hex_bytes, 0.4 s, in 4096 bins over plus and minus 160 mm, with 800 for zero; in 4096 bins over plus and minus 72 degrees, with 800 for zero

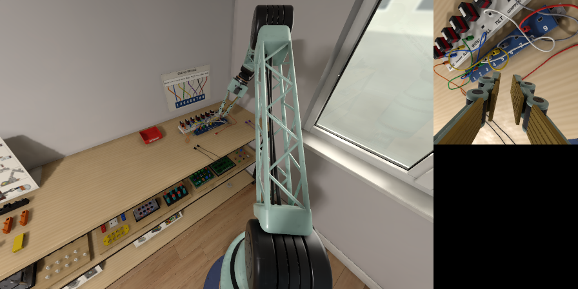R 44 600 1001, -48 87 -13, 88 46 -14, 20. Base. Camera 752, 0 68 73, 100 0 0

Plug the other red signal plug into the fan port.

6DA7FF92B8CD59EB38E2D800800800
